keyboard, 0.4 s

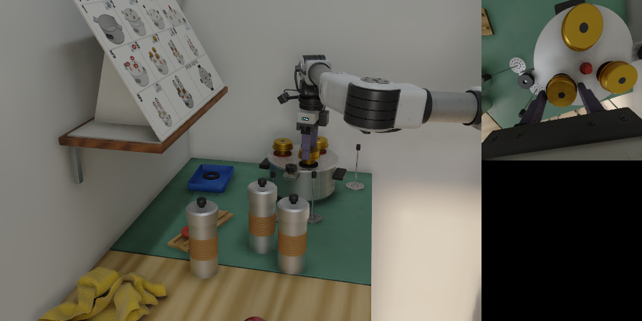R 180 485 1241, 0 100 1, 38 -1 92, 61. Base. Camera 633, 0 38 92, 100 1 0

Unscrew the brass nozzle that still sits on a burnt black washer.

> e52
